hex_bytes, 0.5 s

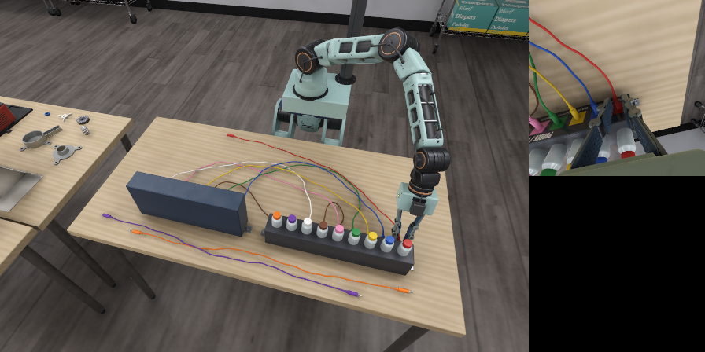R 402 874 493, -8 96 -28, 96 0 -28, 22. Base. Camera 936, -2 75 66, 100 3 0

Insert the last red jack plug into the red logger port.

84A7786AF82A7FD889D76800800800
